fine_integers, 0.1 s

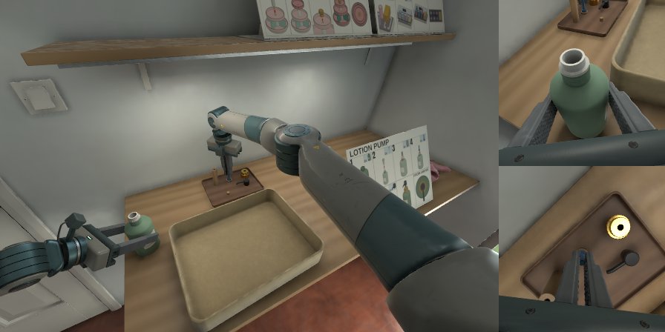R 829 -98 50, 8 -7 -99, -62 -79 0, 8. L 580 198 65, 58 -58 -57, -71 -71 0, 71. Head -14 36. Camera 141 -19 586, 78 -20 -59, -24 -97 0
82940,-9782,4992,29327,-10150,1563,815,58048,19778,6547,23170,-9546,12112,7142,-2436,6272

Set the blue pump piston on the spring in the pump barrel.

82924,-9726,6173,29316,-10163,1562,813,58064,19771,6476,23178,-9533,12088,6064,-2409,6274
